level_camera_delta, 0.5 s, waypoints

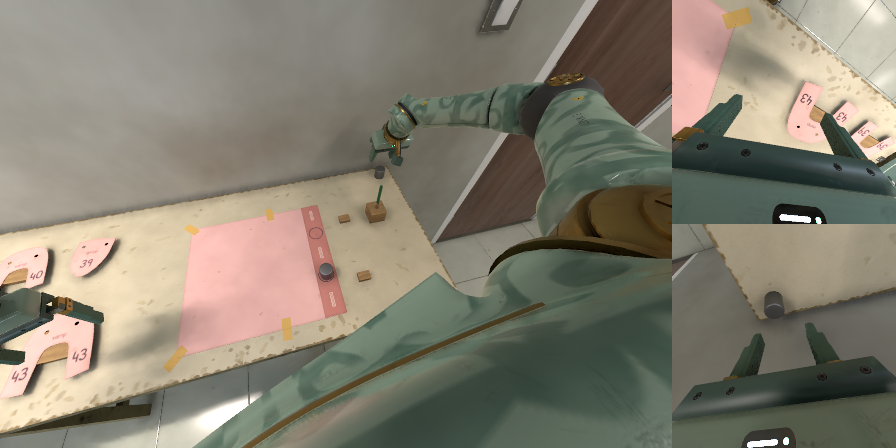R 152 495 634, -11 91 41, -97 0 -25, 58. L -505 460 79, 0 100 0, -84 0 -55, 110. Base. Head -33 54. Camera 599, 0 81 58, 100 0 0

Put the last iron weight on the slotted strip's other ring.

R514528528508500502500 L500500500 B500500500
